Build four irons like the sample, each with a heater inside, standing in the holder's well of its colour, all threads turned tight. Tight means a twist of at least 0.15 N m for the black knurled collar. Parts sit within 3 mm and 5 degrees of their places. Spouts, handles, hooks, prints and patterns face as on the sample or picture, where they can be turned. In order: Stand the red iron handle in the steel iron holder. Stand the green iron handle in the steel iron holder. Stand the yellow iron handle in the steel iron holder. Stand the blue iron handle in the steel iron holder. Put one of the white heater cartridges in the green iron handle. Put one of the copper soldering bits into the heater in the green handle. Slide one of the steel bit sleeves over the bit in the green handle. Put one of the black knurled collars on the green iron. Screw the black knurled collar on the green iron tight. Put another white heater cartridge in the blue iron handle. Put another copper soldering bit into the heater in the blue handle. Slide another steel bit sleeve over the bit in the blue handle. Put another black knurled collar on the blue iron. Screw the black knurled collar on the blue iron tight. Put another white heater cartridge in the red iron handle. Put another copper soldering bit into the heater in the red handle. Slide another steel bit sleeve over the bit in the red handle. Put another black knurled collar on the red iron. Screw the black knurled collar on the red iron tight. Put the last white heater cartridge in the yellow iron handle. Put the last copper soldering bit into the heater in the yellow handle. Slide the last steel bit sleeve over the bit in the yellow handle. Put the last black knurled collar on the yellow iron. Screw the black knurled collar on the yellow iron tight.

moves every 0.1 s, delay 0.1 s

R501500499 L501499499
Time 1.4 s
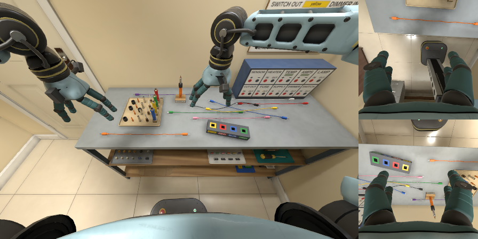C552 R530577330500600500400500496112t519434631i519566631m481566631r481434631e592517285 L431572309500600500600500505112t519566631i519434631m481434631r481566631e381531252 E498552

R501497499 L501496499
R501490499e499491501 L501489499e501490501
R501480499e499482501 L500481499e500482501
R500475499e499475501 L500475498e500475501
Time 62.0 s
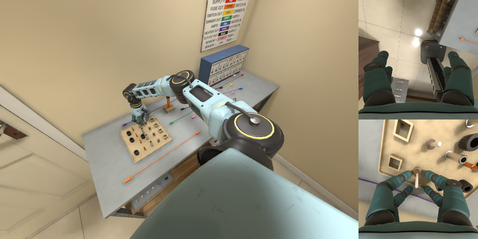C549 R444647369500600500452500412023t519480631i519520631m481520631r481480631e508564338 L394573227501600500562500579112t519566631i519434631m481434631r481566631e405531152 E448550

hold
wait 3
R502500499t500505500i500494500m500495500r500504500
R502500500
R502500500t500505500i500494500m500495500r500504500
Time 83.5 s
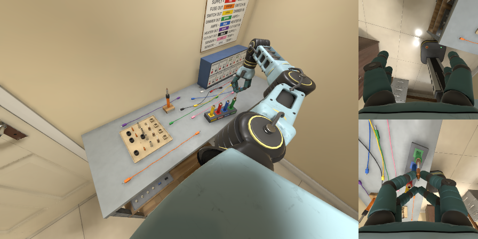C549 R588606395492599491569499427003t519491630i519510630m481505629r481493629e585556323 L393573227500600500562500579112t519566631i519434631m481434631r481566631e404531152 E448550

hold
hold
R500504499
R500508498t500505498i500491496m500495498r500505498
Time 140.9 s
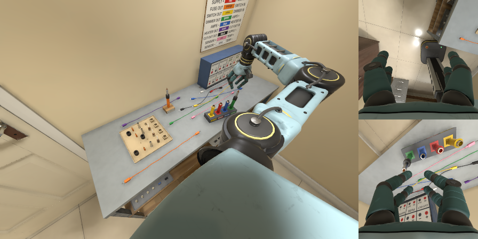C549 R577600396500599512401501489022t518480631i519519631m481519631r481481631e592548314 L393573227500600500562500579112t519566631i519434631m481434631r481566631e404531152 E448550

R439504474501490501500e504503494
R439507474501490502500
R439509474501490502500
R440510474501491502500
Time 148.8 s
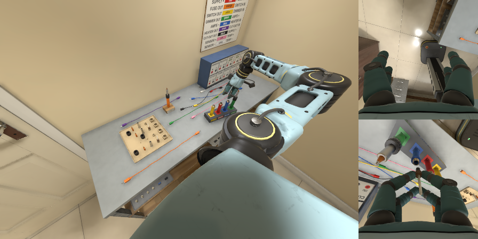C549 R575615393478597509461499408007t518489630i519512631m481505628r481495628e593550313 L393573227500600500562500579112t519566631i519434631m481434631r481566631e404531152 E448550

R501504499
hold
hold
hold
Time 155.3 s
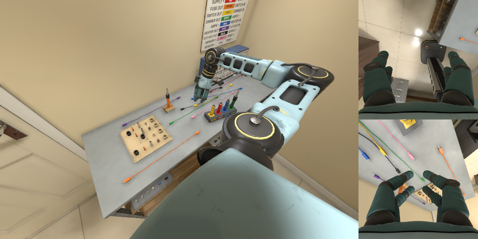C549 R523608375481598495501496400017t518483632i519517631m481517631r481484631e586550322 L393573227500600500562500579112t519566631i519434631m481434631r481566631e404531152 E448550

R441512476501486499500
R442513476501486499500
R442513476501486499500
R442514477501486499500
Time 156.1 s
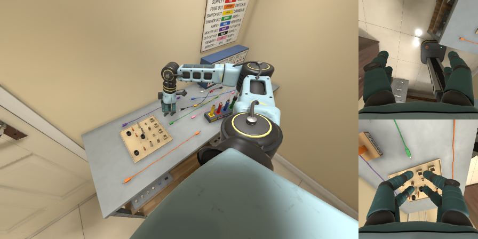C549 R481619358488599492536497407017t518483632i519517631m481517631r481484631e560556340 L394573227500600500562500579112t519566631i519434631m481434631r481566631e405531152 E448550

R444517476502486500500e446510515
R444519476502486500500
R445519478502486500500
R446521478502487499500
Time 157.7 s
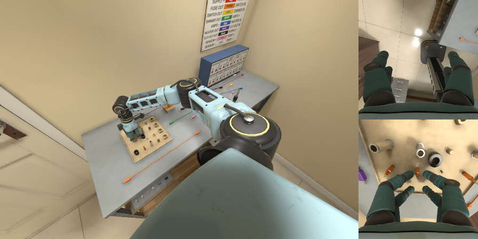C549 R436646340493599493568500427017t518483632i519517631m481517631r481484631e513570339 L394573227501600500562500579112t519566631i519434631m481434631r481566631e405531152 E448550

hold
hold
hold
R502500500
hold
hold
R501499500
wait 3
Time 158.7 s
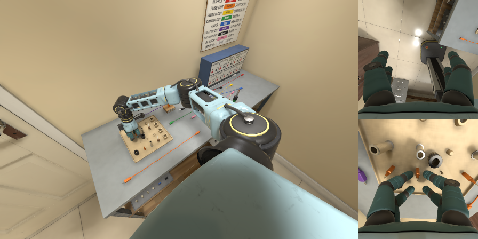C549 R436646341493599493568500427017t518483632i519517631m481517631r481484631e513570339 L394573227501600500562500579112t519566631i519434631m481434631r481566631e405531152 E448550

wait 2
R500501500t500506500i500495500m500495500r500505500
R500503501
Rt500506500i500495500m500495500r500505500
Rt500502499i500498499m500498499r500502499
Rt500505498i500493498m500493498r500507498
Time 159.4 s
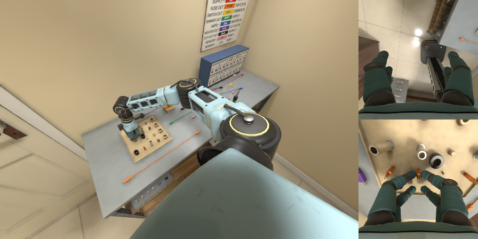C549 R435647341493599493568500427007t518489632i519512631m481512631r481488631e513571339 L394573227501600500562500579112t519566631i519434631m481434631r481566631e405531152 E448550

R501499499t500508496i500488495m500489495r500511495
R501496499t500509496i500486494m500488495r500512495
R501491500i500488495
R501483500
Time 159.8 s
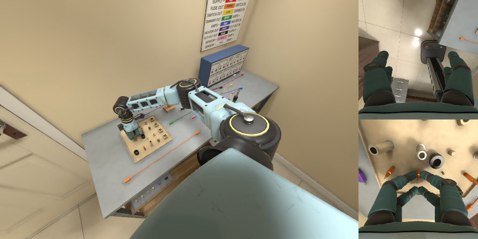C549 R435646341493599493568500427003t518491630i519511631m481506629r481494629e513570339 L394573227501600500562500579112t519566631i519434631m481434631r481566631e405531152 E448550

R503476500i500488495
R511472503
R520471506
R533471511
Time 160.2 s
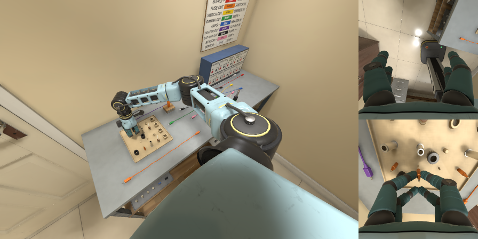C549 R438638341493599493568500427003t518491630i519511631m481506629r481494629e518566342 L394573227501600500562500579112t519566631i519434631m481434631r481566631e405531152 E448550

R543472514
R552474517
R556476519
R559478520
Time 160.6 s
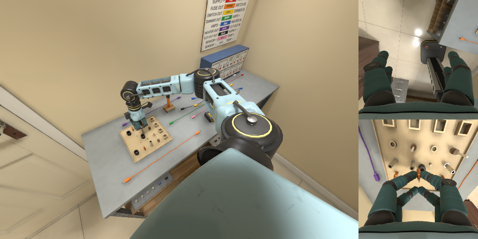C549 R453628347492599493568501427003t518491630i519511631m481506629r481494629e535561345 L394573227501600500562500579112t519566631i519434631m481434631r481566631e405531152 E448550

R559480520
R560481519
R560482519
R560483519
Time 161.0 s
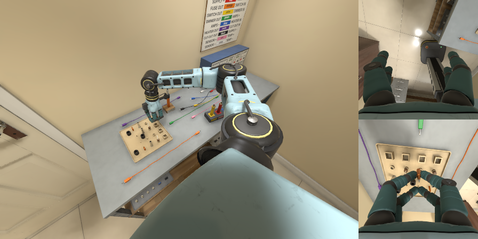C549 R474621354492599493568501427003t518491630i519511631m481506629r481494629e555557342 L394573227501600500562500579112t519566631i519434631m481434631r481566631e405531152 E448550

R560484520
R561484520
R561485520
R561486520
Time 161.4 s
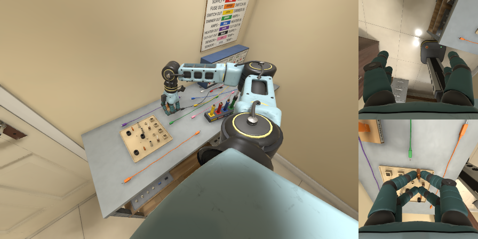C549 R495615361492599493568501427003t518491630i519511631m481506629r481494629e572553334 L394573227501600500562500579112t519566631i519434631m481434631r481566631e405531152 E448550

R561486520
R560486520
R560487519
R560488519e522498479
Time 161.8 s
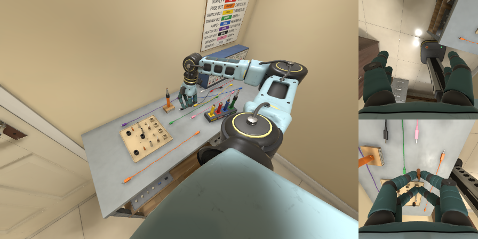C549 R517610369492599493568500427003t518491630i519511631m481506629r481494629e583549325 L394573227501600500562500579112t519566631i519434631m481434631r481566631e404531152 E448550

R560488519
R560488520
R560489520
R560489519
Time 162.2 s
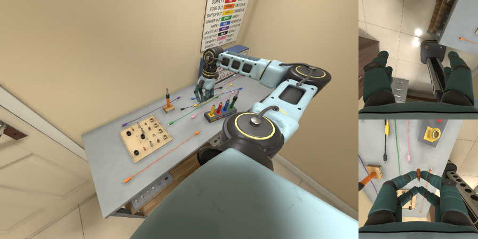C549 R539607377492599493568500427003t518491630i519511631m481506629r481494629e589549318 L393573227501600500562500579112t519566631i519434631m481434631r481566631e404531152 E448550

R559490519
R556492518500500500500t500507498i500487495
R552494517
R546496515500500499500e499502501
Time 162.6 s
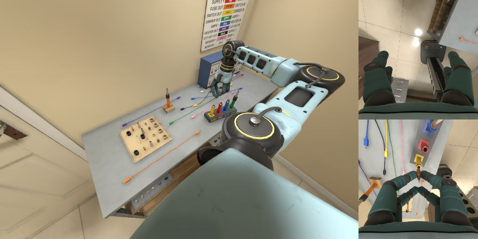C549 R560603384491599492568500427003t518491631i519510631m481506629r481494629e591548316 L393573227500600500562500579112t519566631i519434631m481434631r481566631e404531152 E448550

R540497512e498503503
R531500510
R523502507
R514505504t500507497i500489495m500494497r500506497
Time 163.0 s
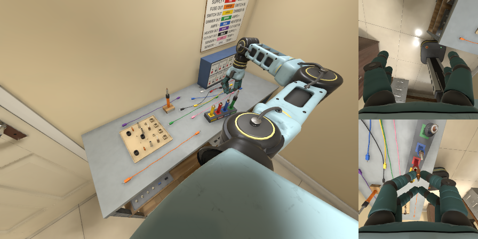C549 R573603388492599492568500427003t518491631i519510631m481506629r481494629e590549317 L393573227500600500562500579112t519566631i519434631m481434631r481566631e404531152 E448550

R507505501t500506497i500490495m500495498r500505498
R502503500
R500501499
Rt500507497i500488495m500493497r500507497
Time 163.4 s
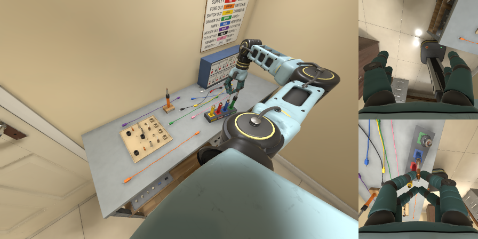C549 R576605389492599492568500427003t518491631i519510630m481506629r481494629e589549318 L393573227500600500562500579112t519566631i519434631m481434631r481566631e404531152 E448550

Rt500508497m500492497
Rr500508496
Ri500488494
Ri500487494
hold
R499499498
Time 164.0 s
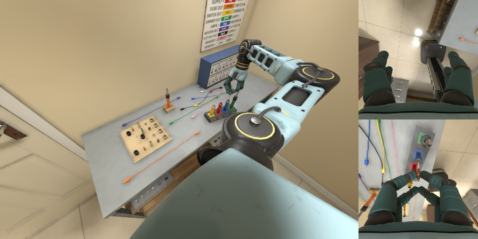C549 R576605389492599492568500427003t518491631i519510630m481506629r481494629e590549318 L393573227500600500562500579112t519566631i519434631m481434631r481566631e404531152 E448550

hold
hold
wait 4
R501500499500500501500
R501501499500500502500
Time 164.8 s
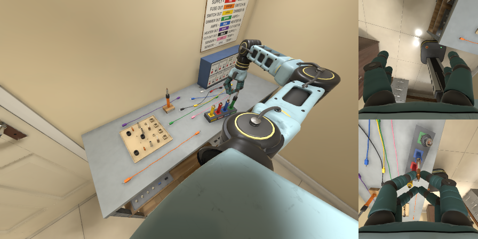C549 R576605389492599492568500427003t518491631i519510630m481506629r481494629e590549317 L393573227500600500562500579112t519566631i519434631m481434631r481566631e404531152 E448550

R501501499
R501501498
R501502498
R500503498
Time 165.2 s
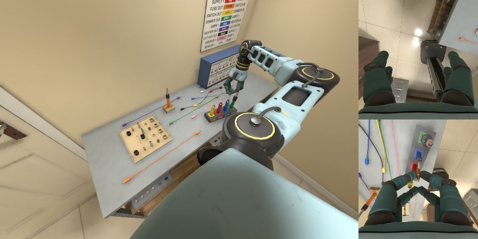C549 R576606389491599492568501427003t518491631i519510630m481506629r481494629e590549317 L393573227500600500562500579112t519566631i519434631m481434631r481566631e404531152 E448550

hold
hold
hold
R501504499
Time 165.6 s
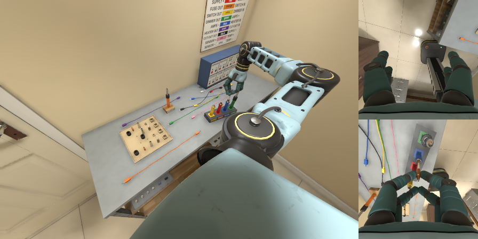C549 R576607389491599492568501427003t518491631i519510630m481506629r481494629e590549317 L393573227500600500562500579112t519566631i519434631m481434631r481566631e404531152 E448550

R501508499t500506498i500491496m500494497r500506497
R500512499t500502499i500497499m500498499r500502499
R500511498t500499500i500501500m500501500r500499500
R500507498t500497500i500503500m500503500r500497500
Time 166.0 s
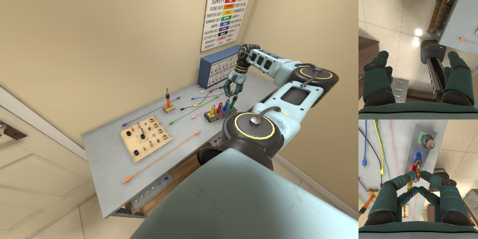C549 R576611389491599492568501427005t518490631i519511631m481507630r481493629e589550318 L393573227500600500562500579112t519566631i519434631m481434631r481566631e404531152 E448550

Rt500495500i500505500m500505500r500495500
Rr500496500
Rt500497500i500502500m500505501r500496501
Rt500498500m500504501r500496501
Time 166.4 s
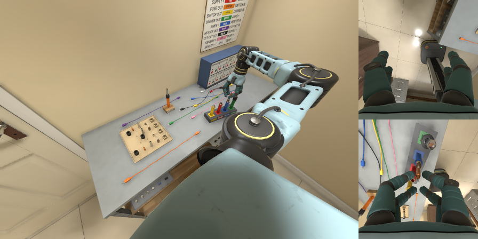C549 R576611389491599492568501427014t518485631i519516631m481511630r481489629e590550318 L393573227500600500562500579112t519566631i519434631m481434631r481566631e404531152 E448550

Rm500504501r500496501
R500495499m500503501
R500490499t500497500i500503500m500505501r500495501
R499483498
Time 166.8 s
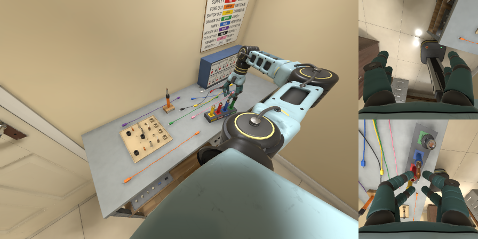C549 R576610389491599492568501427016t518484631i519516631m481516631r481485630e590549318 L393573227500600500562500579112t519566631i519434631m481434631r481566631e404531152 E448550

R495478497
R484478493
R471482489500499500500e502500498
R457490485e502502497
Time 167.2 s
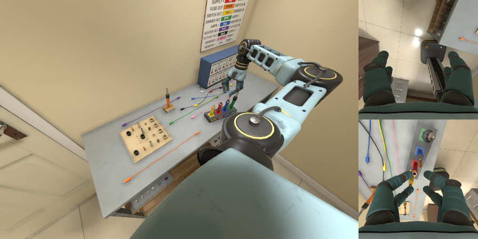C549 R571603388491599492568501427021t518481631i519518631m481518631r481482631e590549316 L393573227500600500562500579112t519566631i519434631m481434631r481566631e404531152 E448550

R447496482500498500500e500504501
R441501480
R439504478
R438507478499499501500
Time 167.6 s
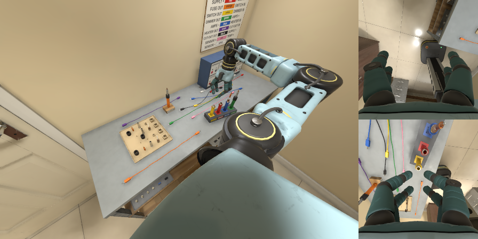C549 R551603381492599493570500428021t518481631i519518631m481518631r481482631e590549317 L393573227500600500562500579112t519566631i519434631m481434631r481566631e404531152 E448550

R437509478499498501500
R437511479
R438512479500499500500
R438513479500499500500
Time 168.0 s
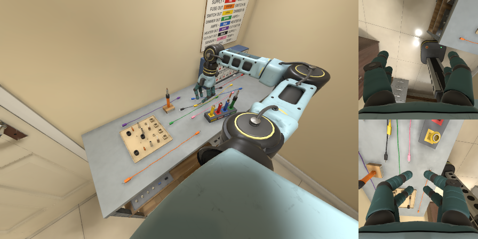C549 R528607374492599492571500430021t518481631i519519631m481518631r481482631e585550323 L393573227500600500562500579112t519566631i519434631m481434631r481566631e404531152 E448550

R439514478
R439514479500498501500
R439515479
R439516479
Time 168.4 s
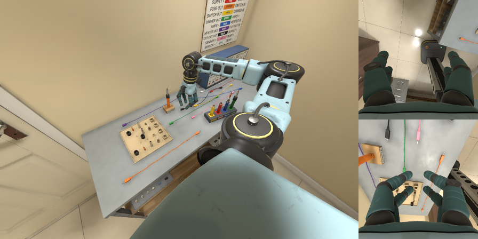C549 R506612367493599492572500431021t518481631i519519631m481518631r481482631e575552332 L393573227500600500562500579112t519566631i519434631m481434631r481566631e404531152 E448550

R439517479500499501500
R440518479
R440518479501498500500e452510521
R441519480
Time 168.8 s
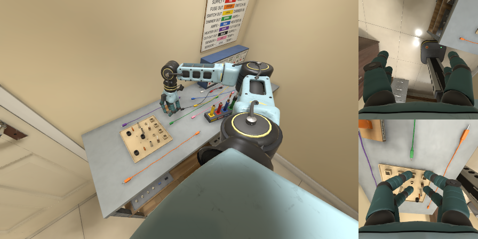C549 R484619359493599492573499432021t518481631i519519631m481518631r481482631e560556340 L394573227500600500562500579112t519566631i519434631m481434631r481566631e405531152 E448550

R441520480501498500500
R442522480
R443523480500499501500
R447524482500499501500
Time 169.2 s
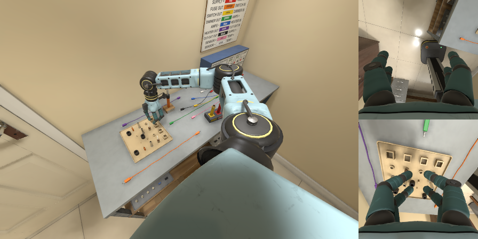C549 R462627352494599492575499433021t518481631i519519631m481518631r481482631e541560344 L394573227500600500562500579112t519566631i519434631m481434631r481566631e405531152 E448550

R452525484501499501500
R460525487501499501500
R468525489501499501500
R481524493
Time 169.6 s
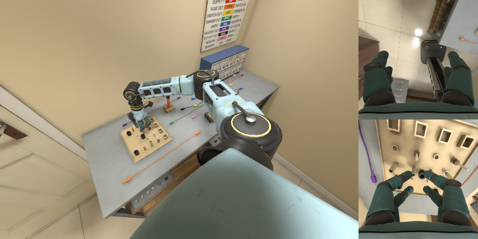C549 R447636347494599492576499435021t518481631i519519631m481518631r481482631e525566343 L394573227500600500562500579112t519566631i519434631m481434631r481566631e405531152 E448550

R491522497
R498518499
R500512500
hold
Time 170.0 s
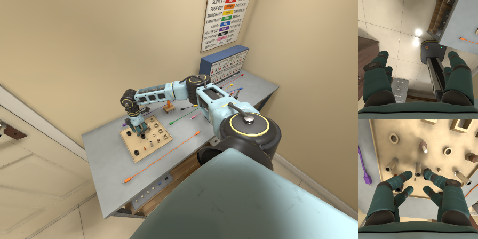C549 R444643346494599492576500435021t518481631i519519631m481518631r481482631e521569342 L394573227500600500562500579112t519566631i519434631m481434631r481566631e405531152 E448550

hold
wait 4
R502500501
hold
hold
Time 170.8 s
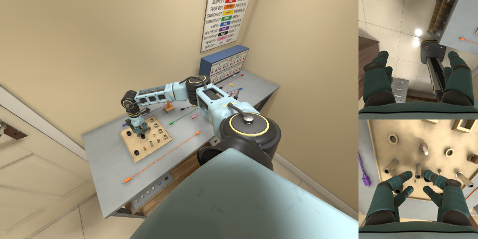C549 R444644347494599492576500435021t518481631i519519631m481518631r481482631e521569342 L394573227501600500562500579112t519566631i519434631m481434631r481566631e405531152 E448550

hold
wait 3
R501500499t500505500i500496500m500495500r500505500
R501501499
Rt500505500i500496500m500495500r500505500
